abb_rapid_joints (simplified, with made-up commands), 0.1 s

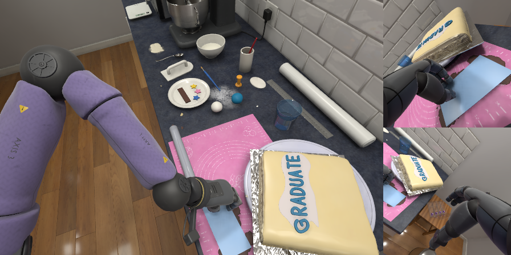R joints 126 12 -83 112 83 -98 99, 414 11 225, 0 0 -100, 100 0 0, 83, tips 17 -11 104, 26 92 107, 7 92 107. L joints -38 134 29 131 50 -47 98, 475 255 26, 0 0 -100, -100 0 0, 14, tips 17 -27 106, 26 -57 107, 7 -57 107. Torso joints 294. Camera 411 131 566, 11 59 -80, 94 -32 -11
T_ROB_R: MoveAbsJ [125.5,12.4,-82.8,112.3,83.3,-98.3,98.9], v10, fine, tool0;
T_ROB_R: g_MoveTo 82.6;
T_ROB_R: Set_thumb [16.7,-10.8,104.2];
T_ROB_R: Set_index [26.3,91.7,106.6];
T_ROB_R: Set_middle [7.2,91.7,106.6];
T_ROB_L: MoveAbsJ [-37.7,133.5,28.9,131.1,49.6,-47.3,98.3], v10, fine, tool0;
T_ROB_L: g_MoveTo 14.5;
T_ROB_L: Set_thumb [17.1,-26.7,106.3];
T_ROB_L: Set_index [26.3,-56.8,107.0];
T_ROB_L: Set_middle [7.2,-56.8,107.0];
Set_torso [294.1];

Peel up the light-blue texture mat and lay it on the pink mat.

T_ROB_L: MoveAbsJ [-35.5,132.7,28.5,132.8,50.8,-49.5,99.0], v100, fine, tool0;
T_ROB_L: g_MoveTo 45.5;
T_ROB_L: Set_thumb [17.1,-10.7,105.3];
T_ROB_L: Set_index [26.3,-70.8,106.0];
T_ROB_L: Set_middle [7.2,-69.6,105.5];
